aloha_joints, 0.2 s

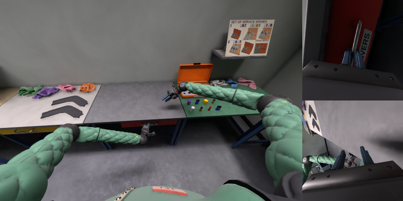R joints 66 50 -87 91 117 -49 6, 806 -194 928, 1 71 -70, 26 -68 -68, 46. L joints 51 26 -111 92 -41 -59 33, 703 -41 698, 89 -36 -29, -31 0 -95, 12. Torso joints 817. Base. Head -5 44. Camera 145 -10 1580, 71 -6 -70, -9 -100 0
[0.898, 0.448, -1.945, 1.605, -0.718, -1.037, 0.580, 0.11, 1.155, 0.877, -1.512, 1.582, 2.044, -0.864, 0.104, 0.41, 0.817, 0.000, 0.000, 0.000, -0.087, 0.767]

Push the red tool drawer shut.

[0.897, 0.447, -1.944, 1.604, -0.718, -1.036, 0.578, 0.31, 1.156, 0.878, -1.512, 1.584, 2.043, -0.863, 0.106, 0.41, 0.817, 0.000, 0.000, 0.000, -0.090, 0.769]
